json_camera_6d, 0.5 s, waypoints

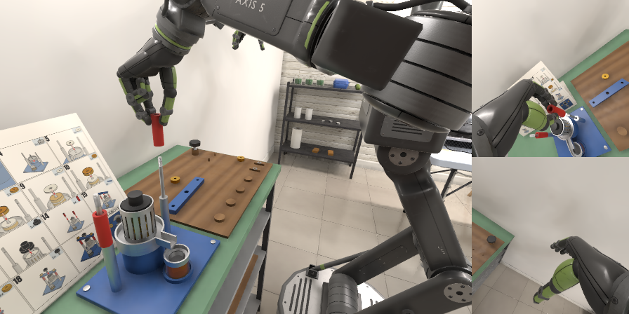R 50 -444 999, -4 91 41, -93 -18 32, 96, tips 15 -12 123, 21 106 124, 4 106 125, -13 107 122, -28 104 102. L -147 -74 461, -3 91 41, 93 18 -33, 11, tips 15 -32 124, 24 -58 126, 5 -58 125, -10 -43 56, -22 -42 51. Base. Camera 416, 4 -91 -41
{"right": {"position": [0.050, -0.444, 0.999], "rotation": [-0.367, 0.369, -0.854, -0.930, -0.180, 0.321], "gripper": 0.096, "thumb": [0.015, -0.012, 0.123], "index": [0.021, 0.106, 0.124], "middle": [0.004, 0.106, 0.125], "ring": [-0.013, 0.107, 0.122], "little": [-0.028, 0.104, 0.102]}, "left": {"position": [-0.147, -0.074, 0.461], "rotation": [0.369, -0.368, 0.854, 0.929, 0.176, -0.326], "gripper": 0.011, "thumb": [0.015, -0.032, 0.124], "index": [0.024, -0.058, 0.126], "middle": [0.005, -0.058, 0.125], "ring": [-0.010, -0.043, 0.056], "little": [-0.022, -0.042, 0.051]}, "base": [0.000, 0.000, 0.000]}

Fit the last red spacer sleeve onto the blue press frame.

{"right": {"position": [0.050, -0.444, 0.999], "rotation": [-0.367, 0.368, -0.855, -0.930, -0.180, 0.321], "gripper": 0.096, "thumb": [0.015, -0.012, 0.123], "index": [0.021, 0.106, 0.124], "middle": [0.004, 0.106, 0.125], "ring": [-0.013, 0.107, 0.122], "little": [-0.028, 0.104, 0.102]}, "left": {"position": [-0.151, -0.046, 0.474], "rotation": [0.365, -0.384, 0.848, 0.931, 0.179, -0.319], "gripper": 0.000, "thumb": [0.016, -0.047, 0.120], "index": [0.022, -0.050, 0.123], "middle": [0.006, -0.053, 0.123], "ring": [-0.011, -0.043, 0.056], "little": [-0.022, -0.042, 0.051]}, "base": [0.000, 0.000, 0.000]}
